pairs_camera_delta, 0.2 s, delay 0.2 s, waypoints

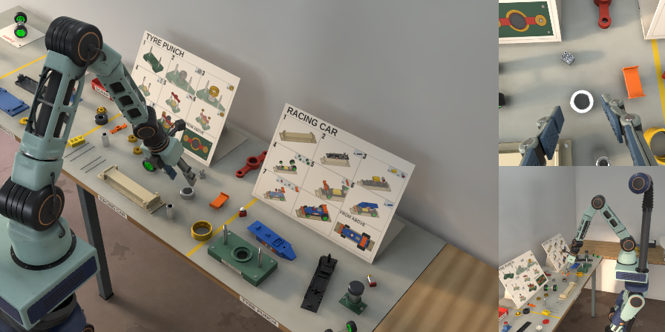R -198 30 1938, 25 51 83, 87 26 -42, 58. Base. Camera 1414, 2 -74 -67

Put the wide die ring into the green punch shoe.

position x=+4 y=+14 z=+16 rotation rx=+1.6 ry=+1.3 rz=+8.0 | base forward=+0 left=+0 turn_left=+0.0
